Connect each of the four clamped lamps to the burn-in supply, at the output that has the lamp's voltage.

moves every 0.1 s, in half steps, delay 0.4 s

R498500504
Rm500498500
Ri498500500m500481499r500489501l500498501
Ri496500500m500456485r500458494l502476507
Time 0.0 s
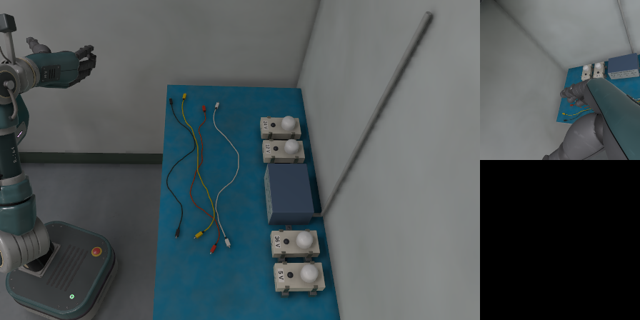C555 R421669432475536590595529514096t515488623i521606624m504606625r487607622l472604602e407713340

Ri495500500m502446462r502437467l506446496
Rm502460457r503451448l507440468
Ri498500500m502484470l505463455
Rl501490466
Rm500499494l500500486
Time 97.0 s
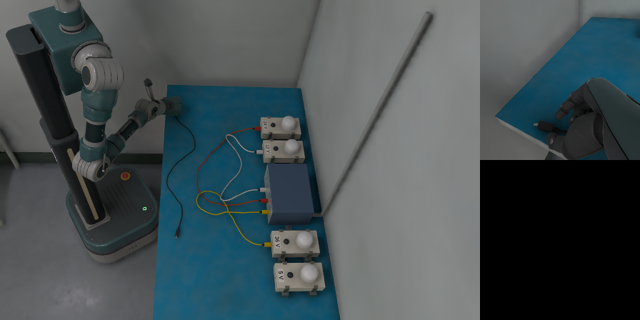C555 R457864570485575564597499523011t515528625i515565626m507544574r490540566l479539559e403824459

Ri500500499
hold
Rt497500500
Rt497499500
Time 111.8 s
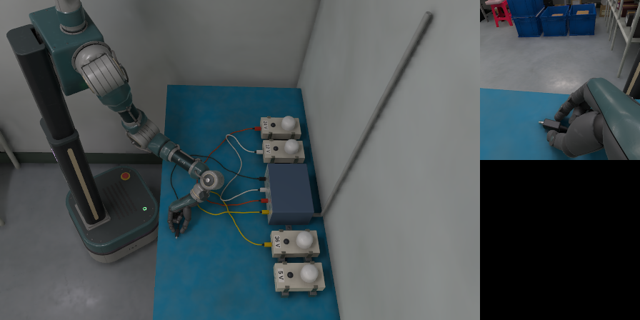C555 R477866420495575434400500508003t515534625i515561626m506544574r490540566l479539560e439827498

Rt504531485i506471485r500500497l501500497
R498496500t504533483i506469483m500500497r500500497
R496482500500494500500i507468483m500500497r500500497l501501497e483504490
R496464498500484498500m500500497r500500497e462510480
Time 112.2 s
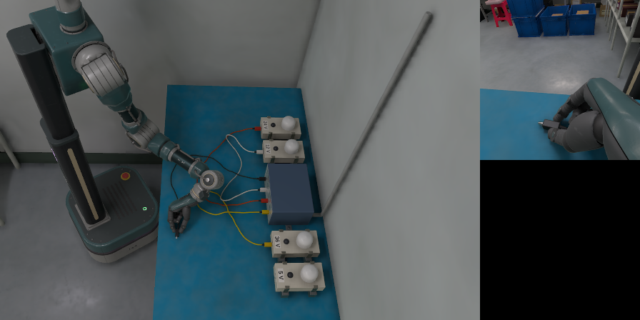C555 R477866420495575434400500508000t515536625i516559626m506544574r490540565l479539559e439827498

R499442494498474498500m500500497r500500497l500500498e444514463
R511430489498466498500m500500497r500500497l500500498e445512451
R528438475500462500500e472506464
R545456464500460500500m500500497r500501497l500501498e500502478
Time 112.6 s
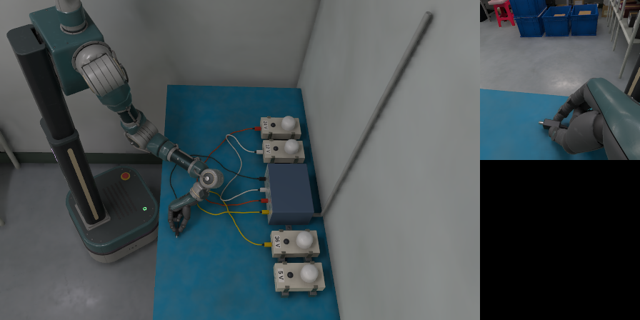C555 R476862420498575434400500503000t515538624i516558625m506544570r490540561l479540555e435828497

R556476456498460500500
R560488452498460498500m500500497l500501498
R561496450498460498500e498496440
R561498450498462498500m500501498r499501499l500501499e498494434
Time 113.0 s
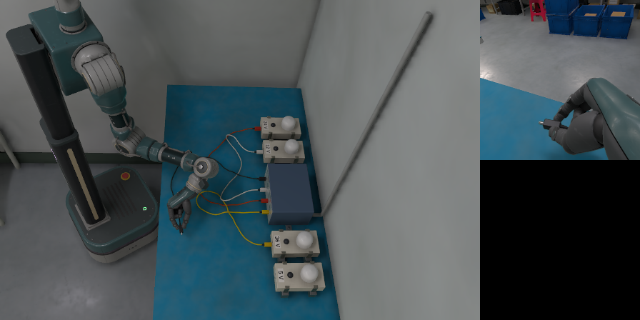C555 R483850415516575436403501477000t515538624i516558625m506544567r490540558l479540553e429829489

R561498450498462498500e500494440
R562498452500460498500e503492445
R562496452500460498500r500502499e503490445
R561496450500460498500
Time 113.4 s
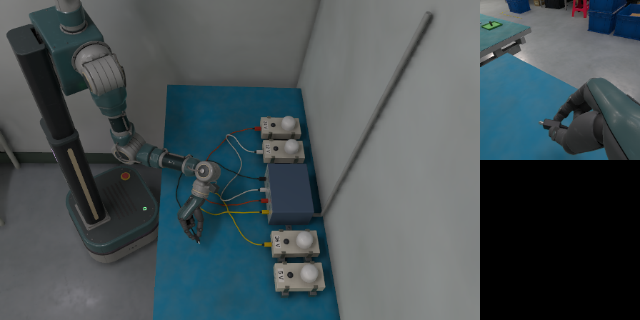C555 R497849405533574442413500450000t515538624i516558625m506545564r490541557l478541551e429829479

R561498450500460498500
R561498450498460498500
R563496450498460498500
R563496450500460498500e514472432
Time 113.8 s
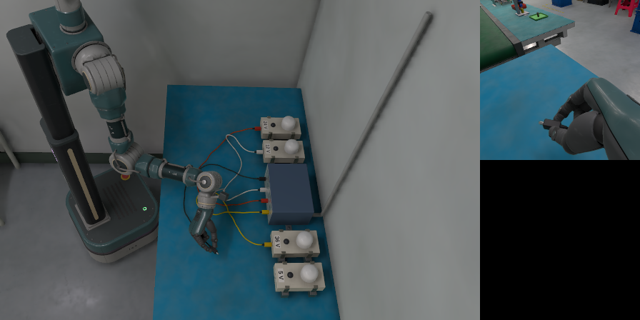C555 R511849394549574454431501428000t515538624i516558625m506546563r490543556l478541551e429827467

R563500450500460498500e515468430
R566504453500460498500e522466434
R569514463500462498500e529464443
R570522473498462498500
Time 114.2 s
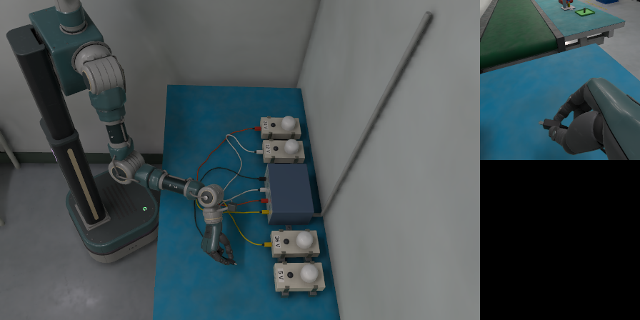C555 R525849384560574470455501411000t515538624i516558625m506546563r490543556l478541551e432823455

R565532486498460498500
R556536495500462498500
R534526499500476500500
R514510501500490500500
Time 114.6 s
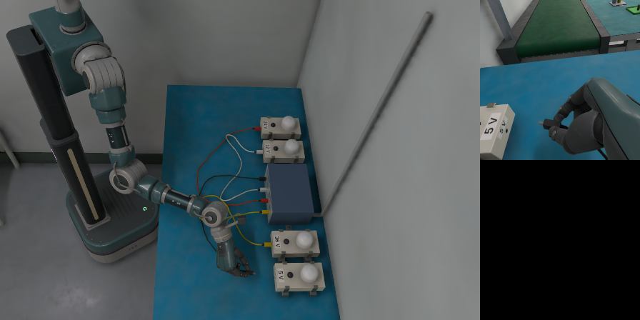C555 R540852376567573488482500402000t515538624i516558625m506546563r490543556l478541551e437815443

R502502504
R498500502
hold
hold
